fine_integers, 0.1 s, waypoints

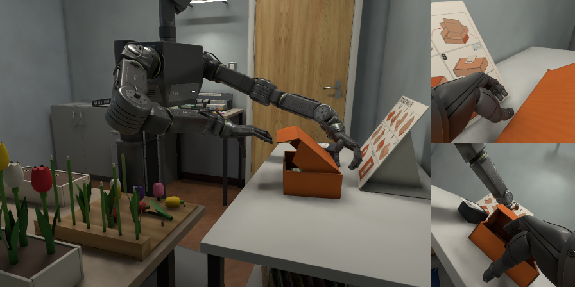R 441 -39 155, 40 36 -84, 73 43 53, 81, tips 13 -10 103, 18 89 104, 3 90 105, -10 90 102, -23 85 87. L 718 29 116, -3 -50 -86, -98 17 -7, 25, tips 13 -20 104, 18 -58 105, 4 -58 105, -10 -59 102, -24 -60 92. Base. Camera 819 -1019 413, -47 85 -23, 88 48 0
44105,-3855,15505,13829,24935,7889,8060,1281,-1028,10333,1750,8865,10429,323,8965,10535,-1040,9009,10199,-2264,8498,8728,71791,2851,11556,17416,-21078,5407,2527,1256,-2029,10438,1752,-5847,10489,353,-5785,10500,-1039,-5864,10206,-2365,-5968,9200,0,0,0

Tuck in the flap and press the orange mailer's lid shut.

43656,-3688,20535,13520,25904,7712,8060,1290,-972,10347,1742,8897,10477,323,9016,10555,-1032,8896,10216,-2333,8762,8541,71742,2852,11525,17454,-21093,5420,2606,1134,-1932,10429,1749,-5852,10487,350,-5779,10503,-1061,-5906,10222,-2359,-5974,9198,-19,-31,-2
